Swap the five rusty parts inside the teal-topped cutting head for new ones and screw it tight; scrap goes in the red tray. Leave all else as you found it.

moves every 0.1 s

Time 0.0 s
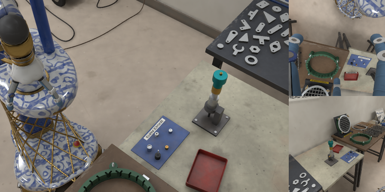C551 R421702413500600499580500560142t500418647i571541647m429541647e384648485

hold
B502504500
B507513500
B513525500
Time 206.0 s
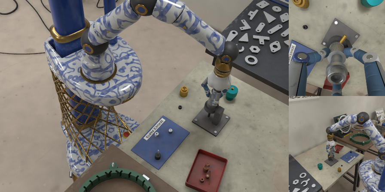C551 R575764462500600500574500433030t500477646i520511646m481512646e504667483

R500500501500553501500
R500500500500553501500
R500500500500553501500
R500500500499554501500m530480478
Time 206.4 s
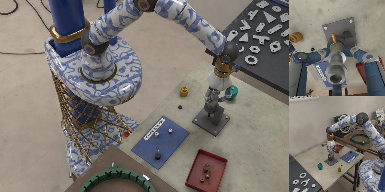C551 R575764462500600500503500400030t500477646i520511646m481512646e506667488

R500500500499554500500
R500500500500552500500
R500500500500548501500
R501500500500543501500
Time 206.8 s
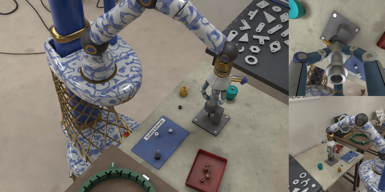C551 R574764463500600500434500425030t500477646i523507646m484515646e507667493

R501500499499535500500i465487477m526476479
R501500499499526500500i463489477m524473479
R501500499500515500500i462491477m522471479
hold
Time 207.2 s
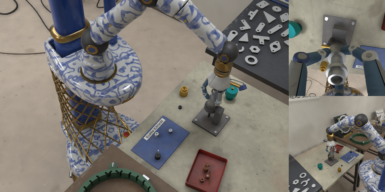C551 R575764463500600500414500449030t500477646i522505645m485518645e508668495

Ri463493478m522468478
Ri463494478m522467477
Ri463495478m522466477
R500500500500505500500
R500500500500508500500t501528485i463497479m522465477
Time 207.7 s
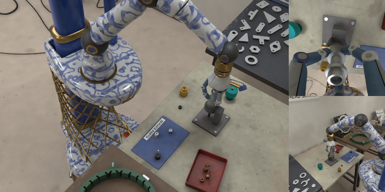C551 R575764462500600500413500451030t500477646i521505645m484517645e508668495

R500500500500506500500
Rt501528485i463499480m521463477
Rt501528485i463500480m520462476
hold
R499500501t501522489i470499485m518468482
Rt500508497i491498497m508490496
Rt500499500i501500500m500500501
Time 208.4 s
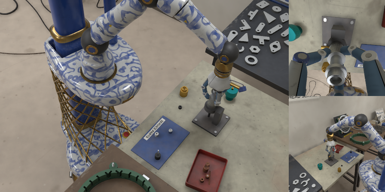C551 R575764462500600500411501455030t500477646i521504645m484518646e509668495

R499500501499501500500t500499500i501501500m499500500
Rt500498500i500502500m497500500
R500500500t500498500i500502500
R500498500500501500500t500495500i503506500m493501500
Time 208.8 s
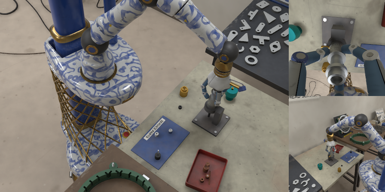C551 R575764463500600500411500455035t500474647i524505645m483520646e508668496

R500490500t500494500i505508501m491499501
R500479500t500496500i504510501m493498501
R500468500i501506501m495497501
R500462500m498498500
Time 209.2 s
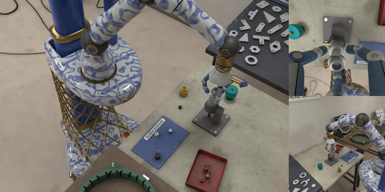C551 R575756463501600500410500456047t500469647i528514646m474518647e506665496

R499462499500496501500i499501500
R496466498500491501500m499499500
R490476495501487500500
R482487492501485500500
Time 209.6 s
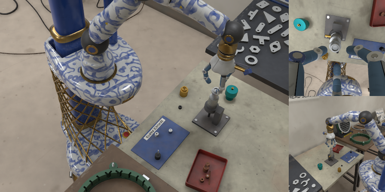C551 R572741462500600500416500445047t500469647i527515647m473516647e501662496

R473500488500484500500
R465511485500483500500
R461519483500483500500
R460525482500484500500
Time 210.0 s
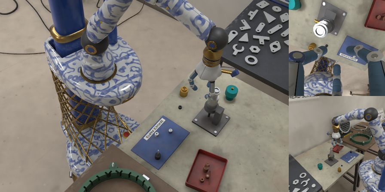C551 R558745455500600500433500426047t500469647i527515647m473516647e492657494

R461530483500484500500
R463533484500484500500
R467536485500484501500
R471539487500484501500
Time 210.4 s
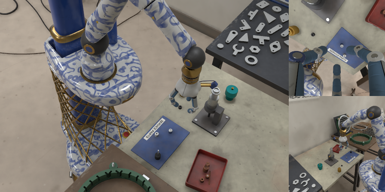C551 R542760448500600500453500412047t500469647i527515647m473516647e487656491

R476542490500483500500
R482542492499483500500
R488538495499484500500
R493532498500484500500
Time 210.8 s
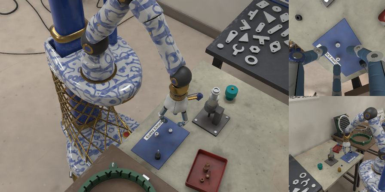C551 R534778444500600500476500403047t500469647i527515647m473516647e492659484

R496524499500484499500
R499517499500485499500
R500508500500491500500
R500502501500497500500
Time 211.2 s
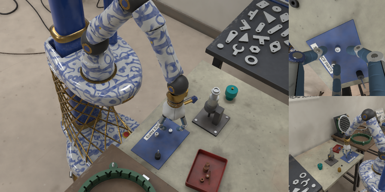C551 R533786444500600500496500400047t500469647i527515647m473516647e494662480

hold
hold
R499505498
R499511497
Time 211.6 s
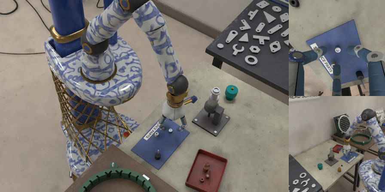C551 R533787444500600500497500400047t500469647i527515647m473516647e495663479

R499515498
R500516499
R500514500
R500511500
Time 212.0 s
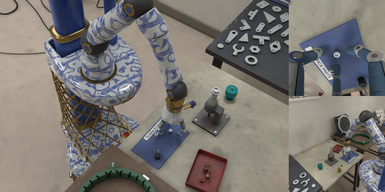C551 R533793443500600500497500400047t500469647i527515647m473516647e498666476

hold
R500501500
hold
hold
Rt500505500i496498500m505497500
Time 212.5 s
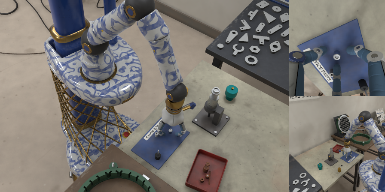C551 R533795443500600500497500400047t500469647i527515647m473516647e499667476

R500500500
Rt500505500i496498500m505497500
Rt500505500i496498500m505497500
Rt500505500i496498500m505497500
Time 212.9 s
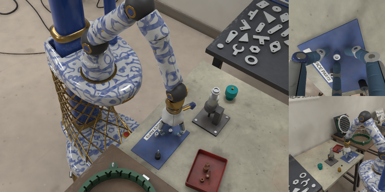C551 R533795443500600500497500400034t500476647i522513647m479512647e499667476

Rt500505500i496498500m505497500
Rt500505500i496498500m505497500
Rt500505500i496498500m505497500
Rt500505500i496498500m505497500
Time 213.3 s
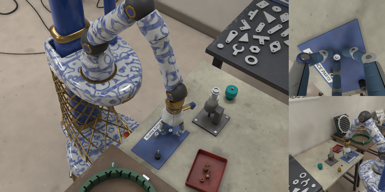C551 R533795443500600500497500400022t500482647i518511647m484509647e499667476

Rt500505500i496497500m505497500
Rt500505500i496497500m505497500
Rt500505500i496497500m505497499
Rt500505500i495498500m506497499
Rt500503498i496498498m505497497
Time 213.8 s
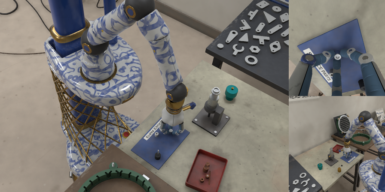C551 R533795443500600500497500400013t500487647i514508647m489507648e499667476

Rt500506496i491495495m510494494
Rt500510494i486492492m514492491
R500495500500498500500t500511494i486492491m514492491
R500487500500496500500t500510495i486492492
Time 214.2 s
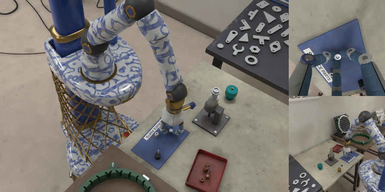C551 R533795443500600500498500400010t500487646i514507646m490505646e498666476

R501475500500492500500
R502464501500486500500m513493492
R505456502500481500500
R508450503500480500500
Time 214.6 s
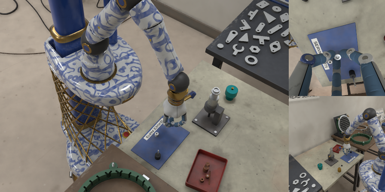C551 R534780443500600500518500402010t500488646i514507646m490505646e490660481

R513448505500480500500
R518450508500480500500
R525454511501480501500
R531458513501480501500
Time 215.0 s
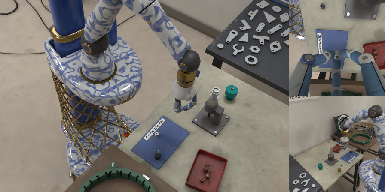C551 R542758447500600500546500411010t500488646i514507646m490505646e483655487

R537463516501480500500
R541469518500480500500
R543476519500480500500
R543482520501481500500m513494493
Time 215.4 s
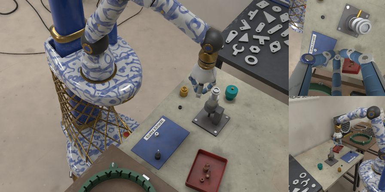C551 R558744455499600499571500429010t500488646i514507646m490505646e488657488

R539488518501481499500
R533495515500480499500
R524502511500480499500
R514509506500480499500
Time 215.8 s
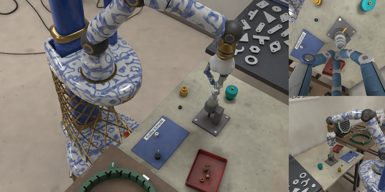C551 R573741461500600500588500453010t500488646i514507646m490505646e497662486

R506510503500485499500
R502505501500493500500
R500501500
hold
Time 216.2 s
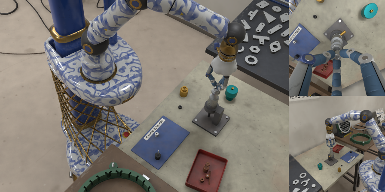C551 R575744462500600500594500466010t500488646i514507646m490505646e499663485

hold
R498504500
R497509500
R498509500
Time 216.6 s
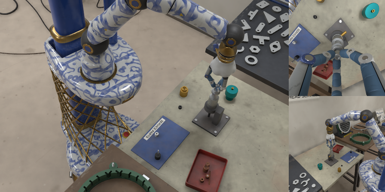C551 R574745462500600500594500466010t500488646i514507646m490505646e499663485

R500508500
R500506500
R500504500
R499503500
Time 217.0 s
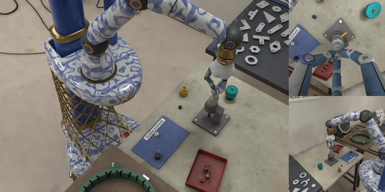C551 R574748462500600500594500466010t500488646i514508646m490506646e499663485

hold
hold
R500500500
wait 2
Ri486491492m513495493
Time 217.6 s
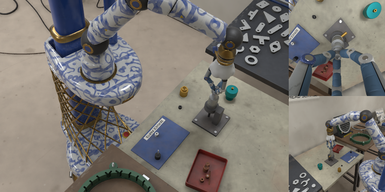C551 R574748462500600500594500466010t500488646i514508646m490506646e499663485

Rt500506497i492494495m508497496
R499501500t500501499i498499499m501499499
R499502500t500499500i500501500m499500500
R499502500500499500500t500498500i501501500m498501500
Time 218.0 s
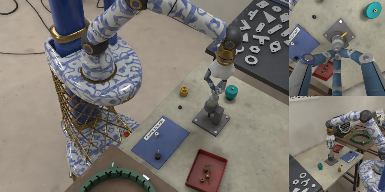C551 R574748462500600500594500466012t500487646i514508646m490506646e499663485

Rt500498500i502501500m498501500
Rt500498499i503501500m497501500
R500498500501501500500t500493500i507504501m490505501
R500488500t500487501i513507501m483509501
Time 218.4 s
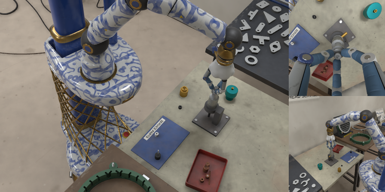C551 R574748462500600500594500466019t500483646i517510646m487508646e499663485

R499481501500497500500t500485501i512507500m484509500
R496482506500490500500i507504500m490506500
R491487513500484500500m496503500
R483494524500480500500
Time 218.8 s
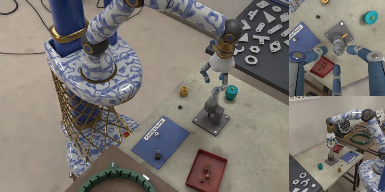C551 R572741465500600500598500479047t500469647i528516647m472516646e495661486

R477500533500479500500
R473505539500479500500
R472512540500479501500
R473520538500480501500
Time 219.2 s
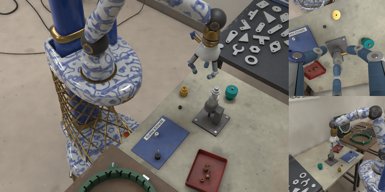C551 R561744481500600499599500511048t500468647i528516647m472516646e485654493

R477529533501480500500
R481538526501479500500
R486544519500479501500
R491546513500479500500
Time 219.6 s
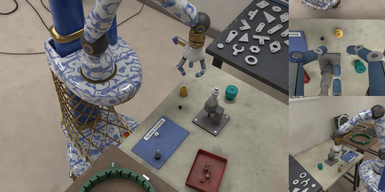C551 R553758492500600500592500538048t500468647i528516647m472516646e484654495

R494544509501480500500
R496539505501480500500
R498532502500479500500
R499523501500479499500
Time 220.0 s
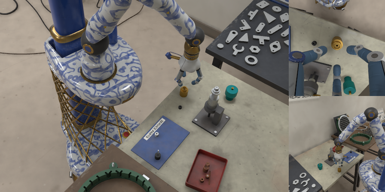C551 R551778495500600500573500568048t500468647i528516647m472516646e493658491

R499515501500483499500
R499507500500491500500
hold
hold
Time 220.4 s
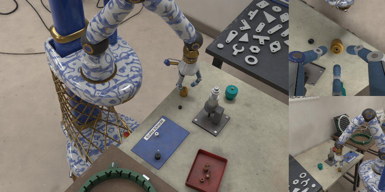C551 R550782495500600500561500579048t500468647i528516647m472516646e495660490

hold
hold
R501507499
R501515499
R500520499
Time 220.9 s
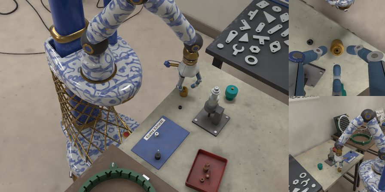C551 R551785495500600500561500579048t500468647i528516647m472516646e498661489

R499522500
R499520500
R500514500
R500507500
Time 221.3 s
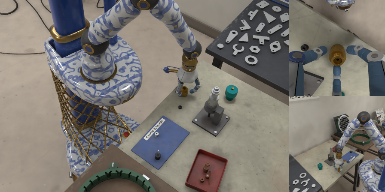C551 R551793495500600500561500579048t500468647i528516647m472516646e503665488

hold
hold
hold
Rt500505500i495498500m504498500
R500499501
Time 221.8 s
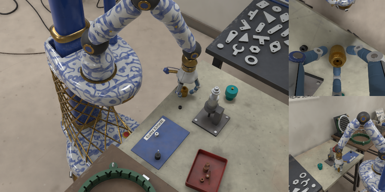C551 R551794495500600500561500579044t500471647i526515647m474516646e504665488

Rt500505500i495498500m504498500
Rt500505500i495497500m504497500
Rt500505500i496497500m504497500
Rt500505500i495497500
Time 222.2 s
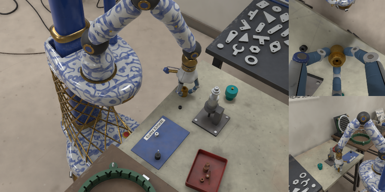C551 R551794495500600500561500579033t500476647i521512647m478513647e504665488

Rt500500499i499500500m504498500
Rt500504499i495497498m504498499
Rt500511495i487492493m512493494
Rt500517492i479488488m519489489
R500495500500499500500t500518491i478487487m521488488
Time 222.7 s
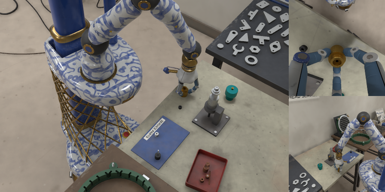C551 R551794495500600500561500579030t500478646i520512646m480512646e504665488

R500486500500496500500t500517492
R500475499500491500500
R501463498500485500500t500516493
R503454496501481500500
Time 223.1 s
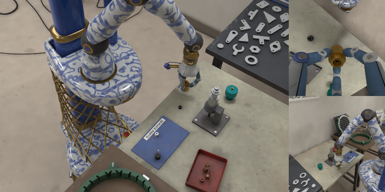C551 R551781495500600500547500588029t500478646i519512646m480511646e497661488

R505449493501480500500
R508448490500480500500
R510449486500480500500
R514452481500480500500
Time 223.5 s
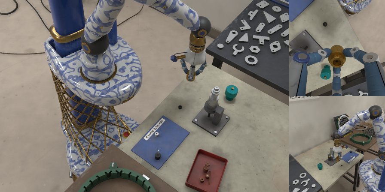C551 R555759490500600500518500598029t500478646i519512646m480511646e485655488

R518454476500480500500i480486489
R521459472500481500500
R523465468500481500500
R525471465500480500500
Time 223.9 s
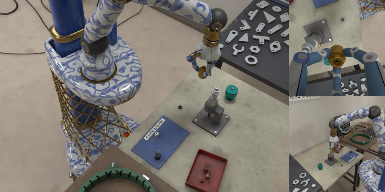C551 R563743479500600500492500600029t500478646i519512646m480511646e485656484

R525476466500480499500
R522483470500480499500
R518490474500480500500
R514499481500481500500
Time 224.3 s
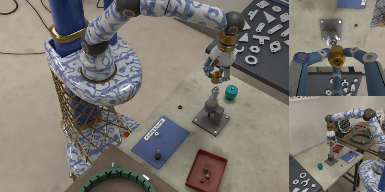C551 R573735464499600501459499591029t500478646i519512646m480511646e492663476

R508508489500481499500
R503509495499485499500
R501504499499493499500
hold
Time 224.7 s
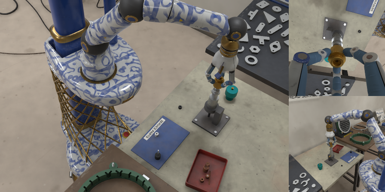C551 R575739462500600500444500583029t500478646i519512646m480511646e494665473

hold
hold
R499506499
R499513499
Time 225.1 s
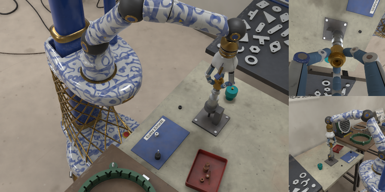C551 R574741462500600500444500583029t500478646i519512646m480511646e494665472

R499514499
R500511500
R499509501
R500506501
